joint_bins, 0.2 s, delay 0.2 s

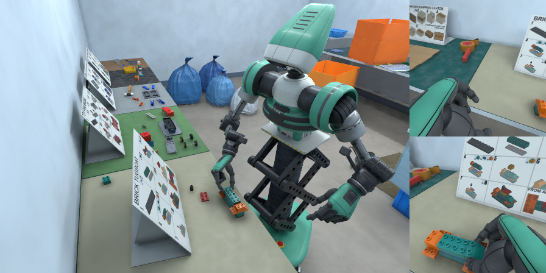R joints 29 17 -49 115 7 -67 78, 467 89 52, 8 61 -78, 99 -13 0, 15, tips 16 26 124, 15 66 125, 7 45 62, -10 43 56, -22 42 51. L joints -17 29 53 132 70 -80 29, 372 398 154, 26 -55 -80, -91 -42 0, 33, tips 15 -14 125, 15 -80 125, 7 -44 74, -10 -40 66, -21 -40 59. Torso joints 231. Base. Camera 955 680 754, -46 -72 -51, -84 54 0

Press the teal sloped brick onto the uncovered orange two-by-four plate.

126 128 127 127 126 130 128 1 128 128 128 128 128 128 128 128 128 128 128 128 128 128 128 128 128 128 128 128 128 128 87 128 128 128 128 128 128 128 128 128 128 128 128 128 128 128 128 128 128 128
